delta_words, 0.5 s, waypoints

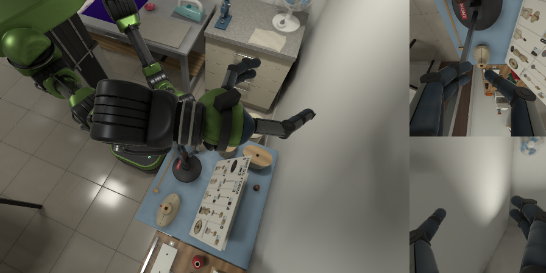R 118 270 209, 80 20 57, -59 6 81, 104, tips 0 -61 146, 12 60 147, -12 60 147. L -77 884 335, -28 86 -43, 84 1 -54, 21, tips 0 19 146, 12 -18 147, -12 -19 147. Base. Camera 1921, 1 91 42, 100 -1 0

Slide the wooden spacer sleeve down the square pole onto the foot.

R left 1 tipaway 0 open 1t500500500i500500500m500500500 L left 3 near 1 open 6t500500500i500500500m500490502 B500500500
